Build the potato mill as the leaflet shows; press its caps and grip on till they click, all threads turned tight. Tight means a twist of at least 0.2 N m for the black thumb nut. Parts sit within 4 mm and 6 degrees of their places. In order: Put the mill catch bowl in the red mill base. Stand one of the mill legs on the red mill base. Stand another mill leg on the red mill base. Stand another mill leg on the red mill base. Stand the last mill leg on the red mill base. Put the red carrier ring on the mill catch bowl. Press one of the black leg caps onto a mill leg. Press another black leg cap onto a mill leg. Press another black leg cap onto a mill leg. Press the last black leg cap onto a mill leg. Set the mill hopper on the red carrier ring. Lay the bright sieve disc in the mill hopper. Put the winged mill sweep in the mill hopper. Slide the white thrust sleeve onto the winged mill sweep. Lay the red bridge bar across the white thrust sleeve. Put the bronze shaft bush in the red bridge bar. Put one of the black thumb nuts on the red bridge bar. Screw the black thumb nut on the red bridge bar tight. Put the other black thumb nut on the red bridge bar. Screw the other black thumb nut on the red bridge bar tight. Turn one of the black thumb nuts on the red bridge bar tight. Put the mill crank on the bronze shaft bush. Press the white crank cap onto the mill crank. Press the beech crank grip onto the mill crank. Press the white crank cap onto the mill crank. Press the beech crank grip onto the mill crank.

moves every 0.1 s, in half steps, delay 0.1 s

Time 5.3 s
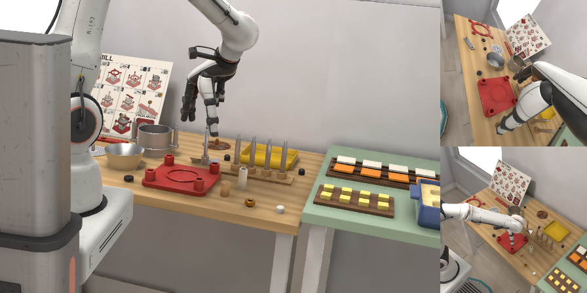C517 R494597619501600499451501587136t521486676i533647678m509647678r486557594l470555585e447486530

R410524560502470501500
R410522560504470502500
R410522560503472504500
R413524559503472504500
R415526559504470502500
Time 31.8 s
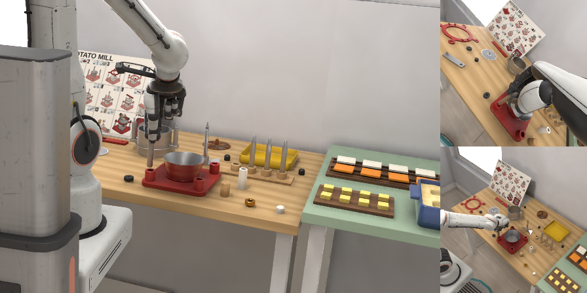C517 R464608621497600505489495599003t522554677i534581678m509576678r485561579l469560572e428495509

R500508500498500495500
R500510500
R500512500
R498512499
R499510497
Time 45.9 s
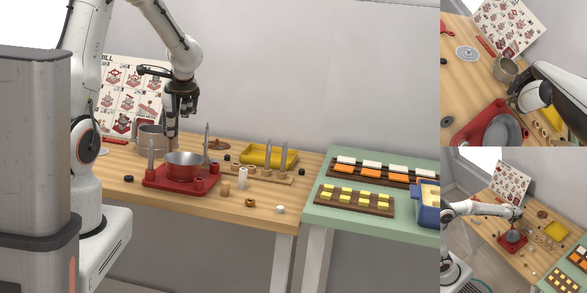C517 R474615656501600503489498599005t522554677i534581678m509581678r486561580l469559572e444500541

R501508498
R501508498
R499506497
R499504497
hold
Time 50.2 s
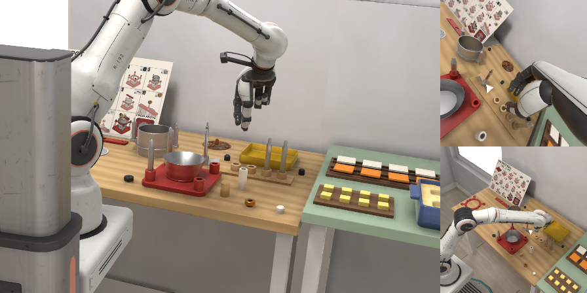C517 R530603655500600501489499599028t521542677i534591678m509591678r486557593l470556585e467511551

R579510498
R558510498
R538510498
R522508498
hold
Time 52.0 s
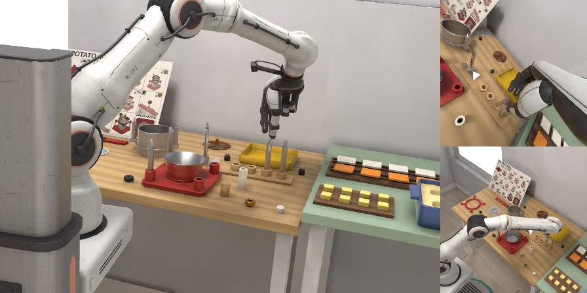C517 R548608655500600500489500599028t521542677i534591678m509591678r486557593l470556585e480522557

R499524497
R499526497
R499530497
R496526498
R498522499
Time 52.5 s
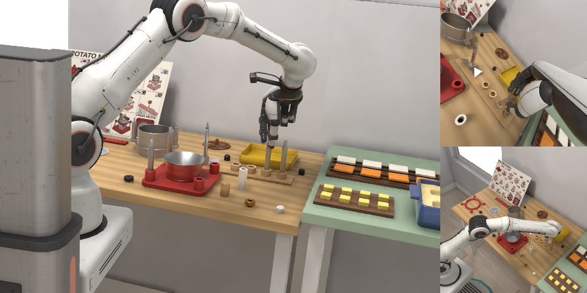C517 R548616655500600500489500599028t521542677i534591678m509591678r486557593l470556585e481523558

R498516499
R498512499
hold
hold
R497498496
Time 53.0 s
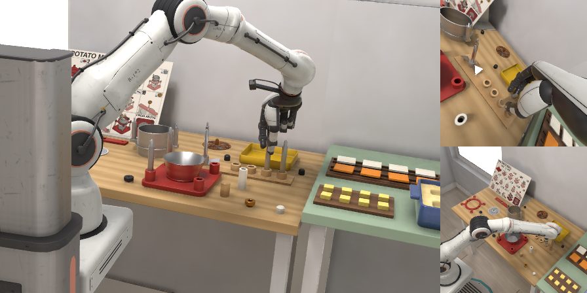C517 R548620655500600500489500599028t521542677i534591678m509591678r486557593l470556585e482524558

hold
R498498499t500504500i500497500m500496500
Rt500507500i500494500m500494500
Rm500494500
Rt500506500i500494500m500494500
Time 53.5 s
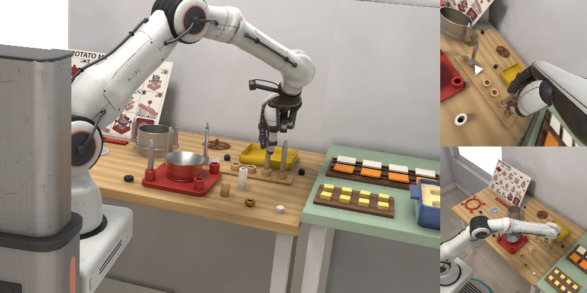C517 R548620655500600500489500599018t521547677i534587678m509586678r486557593l470556585e482524558

Rt500505500i500494500m500494500
Rt500505500i500494500m500494500
Ri499494499m500494499
Rt500502499i499498499m500498499
Rt500508497i499497499m500497498r500500499l500500499
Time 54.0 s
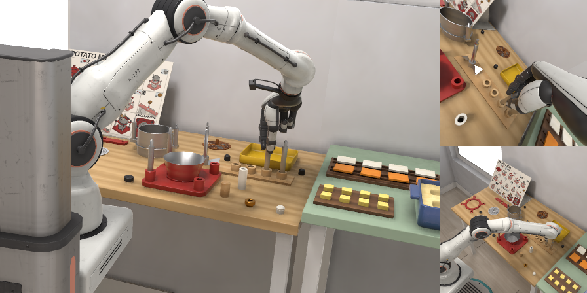C517 R548620655500600500489500599007t521551678i534580678m509579679r486557593l470556585e482524558

Rt501513496i499496499m500496498r500500496l500500496
Rt501515495i499494498m500494497l501500496
Rt501513496r500500496l501501496
Ri498493497r500500496l501501496
Rr500500496
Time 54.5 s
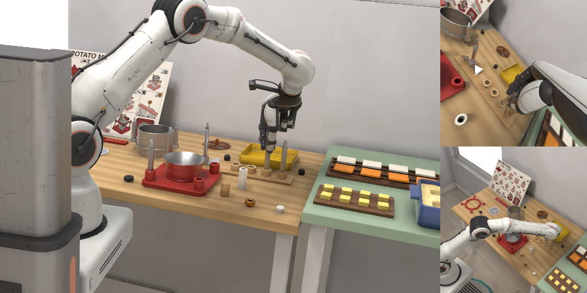C517 R548620655500600500489500599005t522554676i534580678m509579678r486557589l470556580e482524558

Rr500501496l500501497
R497492496r500501496l500501497
R496466498
R494440494500502500500i499493498r499501497l500501497
R473426478500506500500
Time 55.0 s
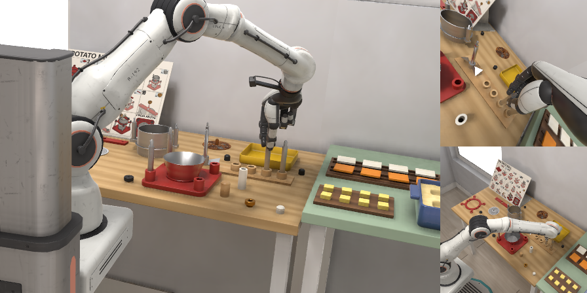C517 R548615655500600501489499599005t522554676i534580678m509579678r486558583l470558575e481523558

R449434456500510500500r499502498l500501498
R428448440501512498500
R419466431500510500500
R414478428499510502500r500502498
R415486426499510502500
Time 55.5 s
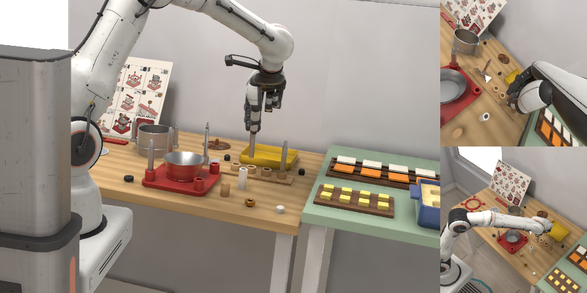C517 R532602641501600502499498600005t522554676i534580678m509579678r486560580l469559573e465507544

R415492426499510502500
R414498428499510502500
R416506429499510502500
R418512430499510502500
R428516440499510502500
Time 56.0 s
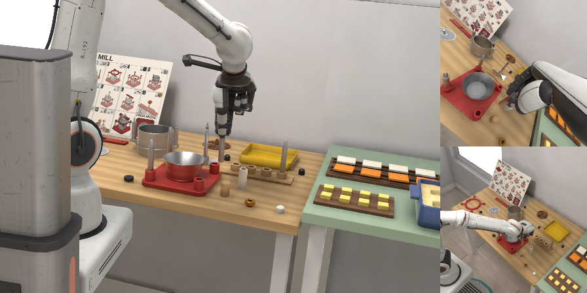C517 R509602621502600504510496599005t522554676i534580678m509579678r486561579l469559572e442496525

R442522452498508504500
R463524468498504504500
R480524482497502501500
R491516491497502501500
hold
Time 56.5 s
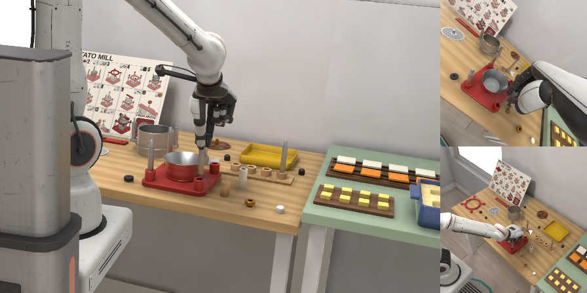C517 R498608611502600503515496599005t522554676i534580678m509579678r486561579l469559572e431495515

hold
hold
hold
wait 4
R502500501
hold
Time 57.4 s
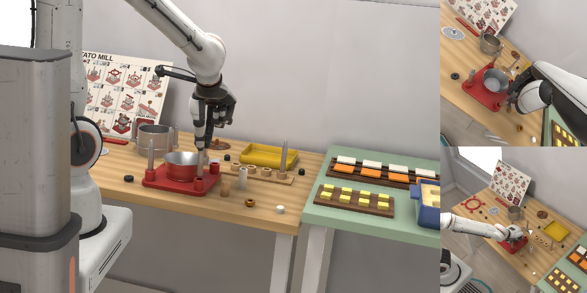C517 R498608611501600503516497599005t522554676i534580678m509579678r486561579l469559572e431495515

hold
hold
R500502500
R500506500
R500508500
R500510500
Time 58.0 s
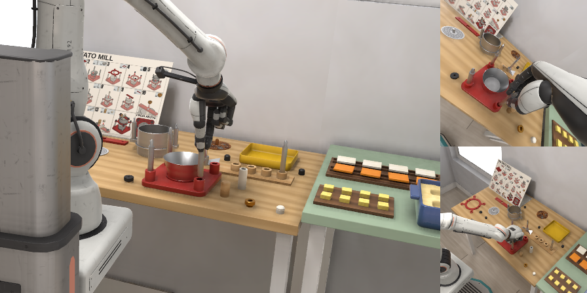C517 R498609612501600503516497599005t522554676i534580678m509579678r486561579l469559572e432495515

R501510498
R501510498
R500508500
R500498500
hold
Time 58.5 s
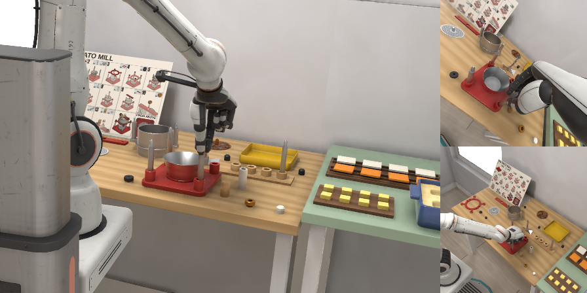C517 R499611612501600503516497599004t522554676i534580678m509579678r486561579l469559572e433495517

hold
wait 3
R498490499
R498482499
R501484498
R501494498
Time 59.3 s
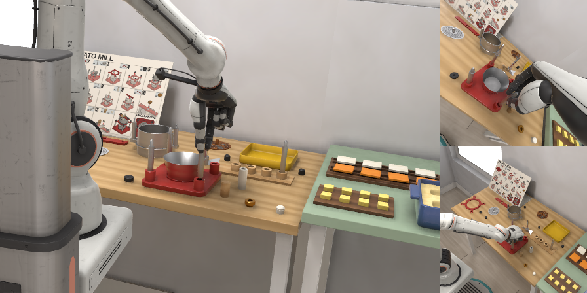C517 R498609612501600503516497599004t522554676i534580678m509579678r486561579l469559572e432495516

hold
hold
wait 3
R498502499500498500500
R498504499
R498508499
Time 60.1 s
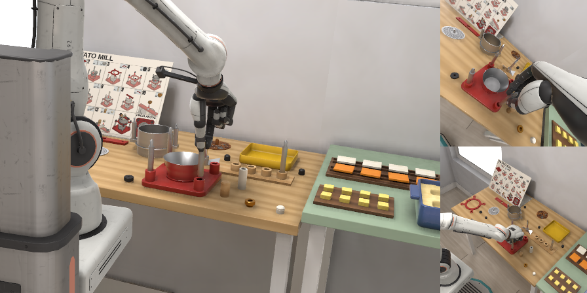C517 R498609611501600503515497599004t522554676i534580678m509579678r486561579l469559572e432495516

R499510497501500503500
R499510497
R498508499
R498508499
R500508500
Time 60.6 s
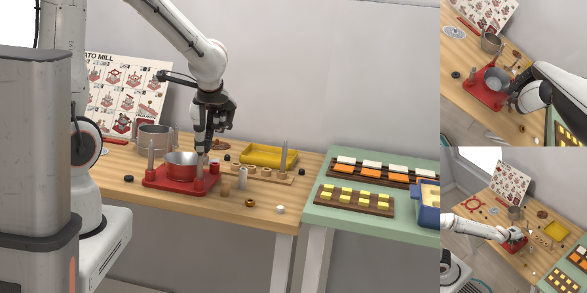C517 R498611611500600503515497599004t522554676i534580678m509579678r486561579l469559572e433495517

R500508500
R500510500
R499510497
R499508497
R500508500
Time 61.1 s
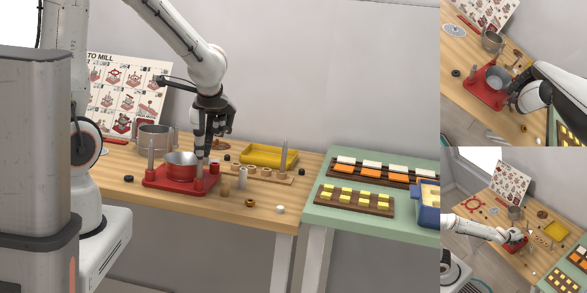C517 R498614611500600503515497599004t522554676i534580678m509579678r486561579l469559572e434495518

R500510500
R500510500
R498508499
R498508499
R499508497
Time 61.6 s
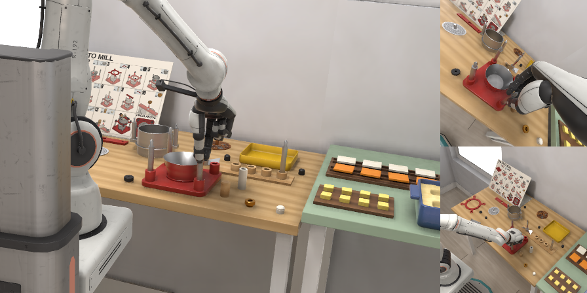C517 R498617611500600503515497599004t522554676i534580678m509579678r486561579l469559572e436495519

R501508498
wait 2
R498498499
hold
Rt500506498i499496498m500498499
Rt500501500i500499500m500499500
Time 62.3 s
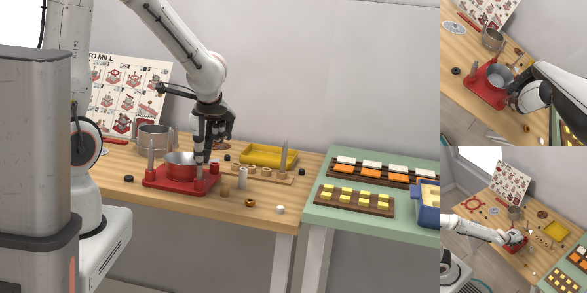C517 R498618611500600503515497599004t522554676i534580678m509579678r486561579l469559572e436495520

Rt500499500i500501500m500501500
Rt500498500i500502500m500502500
Rt500498500i500502500m500503500
Rt500498500i500503500m500503500
Rt500493500i499508500m500509500r500498505l501498503
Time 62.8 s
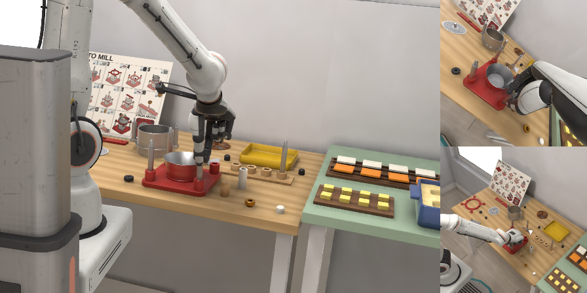C517 R498618611500600503515497599010t522551677i535583678m509582678r486561579l469559572e436495520

Ri499506500m500507500l501496505
Rr500498510l501498507
Rr500498507l500499504
Rr500500505l500500503
Rr500500503l500500502
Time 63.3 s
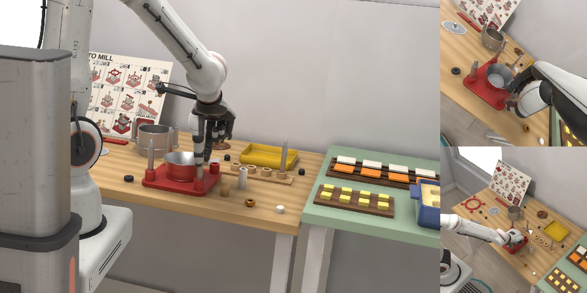C517 R498618611500600503515497599024t521544677i534589678m509589678r486558589l469556579e436495520

Rr500500503l501500502
Rl501500502
Rr500499502l501500503
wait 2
R500470500t500498500i500502500m500502500
R504440502
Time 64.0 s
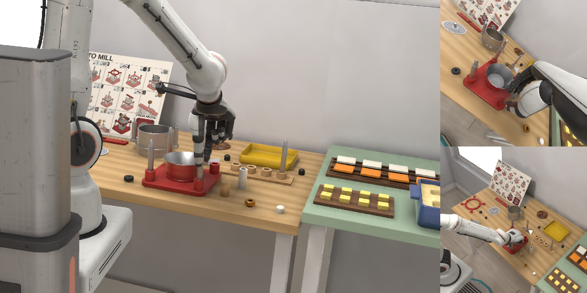C517 R498618611500600503515497599024t521544677i534589678m509589678r486557594l470556584e436495520

R517426511t500498500
R535430524498500499500
R562448541
R583472552
R591488559
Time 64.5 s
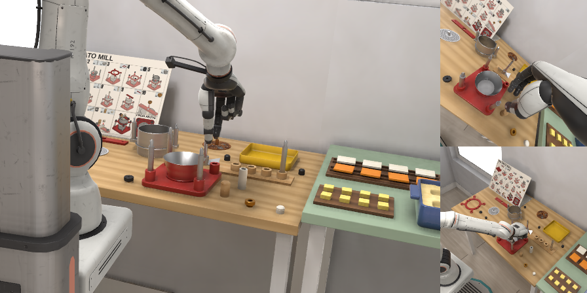C517 R506602616501600503515497599028t521542677i534591678m509591678r486557594l470556584e436495519

R591492559500500500500
R591494559
R593498560499500497500
R589502558
R589502558
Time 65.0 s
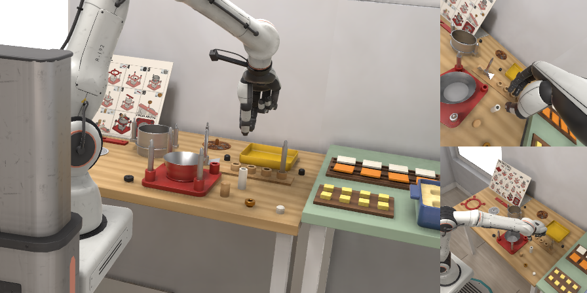C517 R531600632499600500514500599028t521542677i534591678m509591678r486557594l470556584e457501536

R587506557
R584512555502502496500
R573518547
R559520539
R537520525502500496500
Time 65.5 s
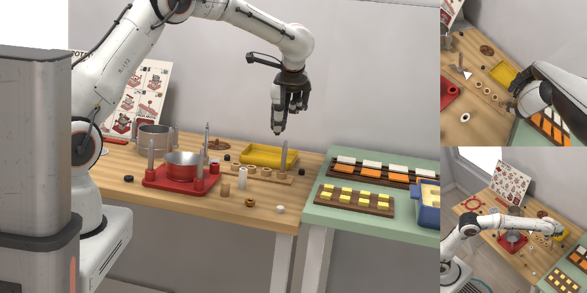C517 R554603647500600499515501599028t521542677i534591678m509591678r486557594l470556584e476515551

R522518514
R507510504
hold
R498498499
hold
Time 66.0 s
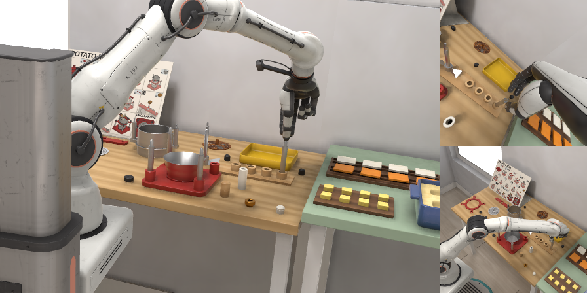C517 R560607651501600499515501599028t521542677i534591678m509591678r486557594l470556584e481521555

hold
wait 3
R496496498
R495496497
hold
hold
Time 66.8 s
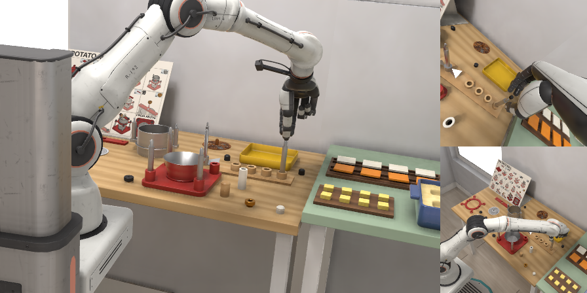C517 R559607651501600500515500599028t521542677i534591678m509591678r486557594l470556584e480521555

hold
R497506496
R497514496
R497522496
R499526497
R499530497
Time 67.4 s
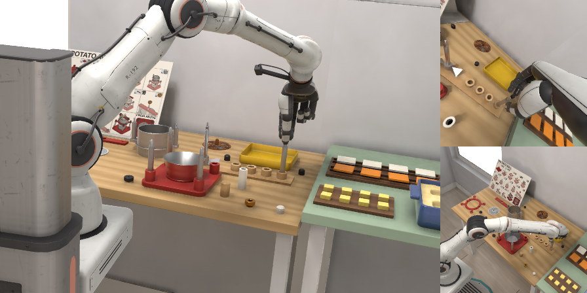C517 R559611651501600500515500599028t521542677i534591678m509591678r486557594l470556584e481521555

R496528498
R496524498500502500500
R496522498
R498516499
R498512499
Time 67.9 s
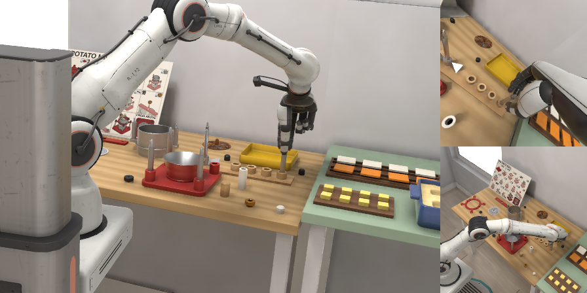C517 R559618651501600499516501599028t521542677i534591678m509591678r486557594l470556584e482523556

hold
hold
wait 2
Rt500504500i500496500m500496500
Rt500506500i500494500m500494500
Ri500494500m500494500
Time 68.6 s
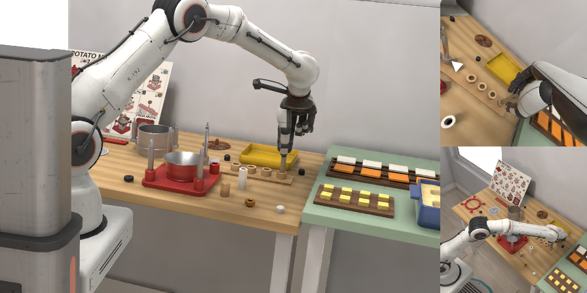C517 R559620651501600499516500599027t521543677i534590678m509590678r486557594l470556584e482523556

Rt500505500i500494500m500494500
Rt500505500i500494500m500494500
Rt500505500i500493500m500494500
Rt500505500i500493500m500494500
Rt500500499m500499499
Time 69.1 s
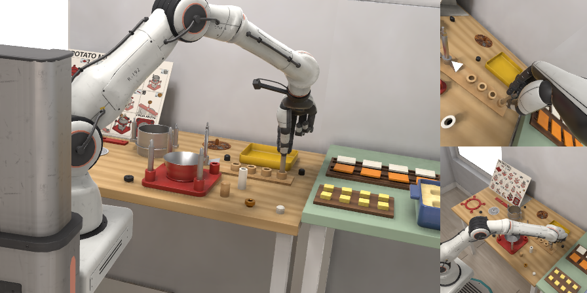C517 R559620651501600499516500599008t522551677i534579679m509580679r486557594l470556584e482523556

Rt500506498i499497498m500497498r500500499
Rt501511496i499497497m500496497r500500496l500500497
Ri499498498l501500496
R499498497i499497499r500500496l501501496
Ri499496499m499495498r500500496l501501496
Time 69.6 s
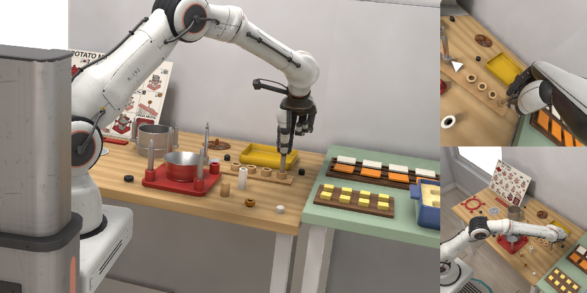C517 R559620651501600499515500599006t522552676i534578678m509580678r486557590l470556582e482523556

Rt500508498r500500496
Ri499495498r500501496l500501497
R496492498t500509498r500501496l500501497
R496470498
R492446498r499501496l500501497
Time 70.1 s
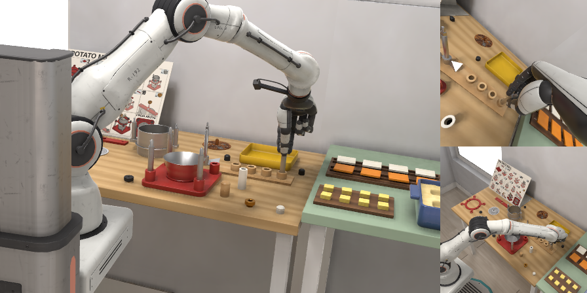C517 R559620651501600499516500599005t522552676i534577678m509579678r487557584l470558576e482523556

R465442497l500501497
R433452493502498501500r499502498
R410466489t501510497m500494498r500502499l500501499
R399476488500500500500t501511496m500494497r500502499
R395486488500500500500t501512496i498495498m500493497r500502499
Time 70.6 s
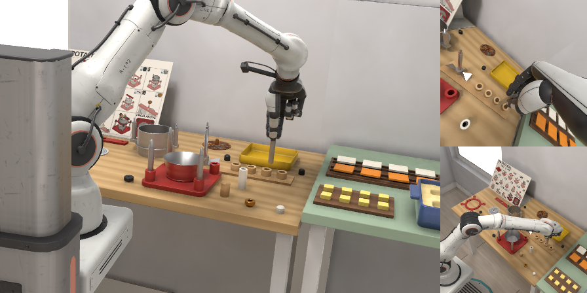C517 R547608650501600501515499599005t522553677i534577678m509580678r486559580l469559573e472513551

R397490489
R399494488
R406496488502500501500
R417500489
R432502490
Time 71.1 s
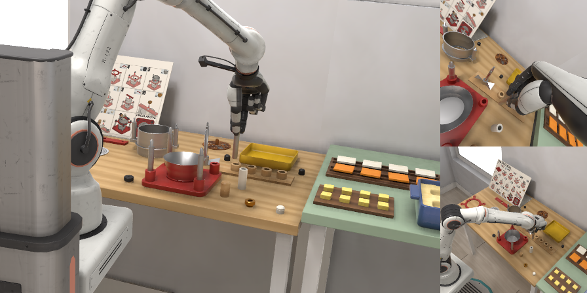C517 R520606647502600502515498599004t522553676i534578678m509579678r486561580l469560572e455502542

R451508494
R468508496
R485504499
Rt499507498i499496499m500495498
hold
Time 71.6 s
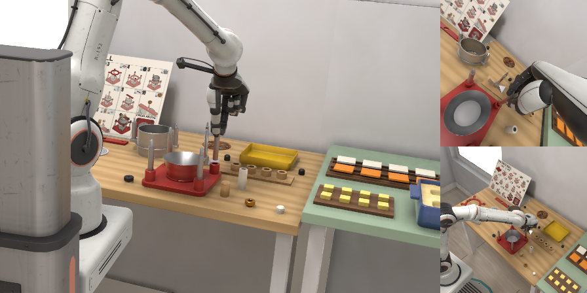C517 R508608646502600502515498599004t522553676i534578678m509579678r486561580l469560572e450500538

R499498497
hold
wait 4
R501500498
hold
hold
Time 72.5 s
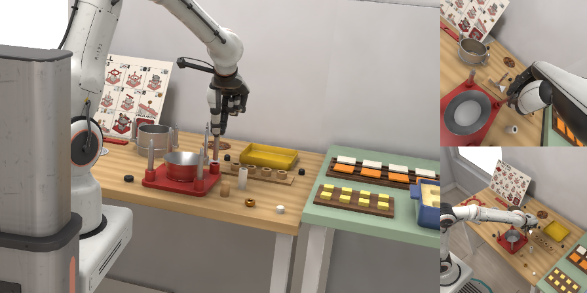C517 R508608646501600502515498599005t522552676i534578678m509579678r486561580l469560572e450500538

hold
R500500500
R500504500
R499508497
R497510496
R499510497
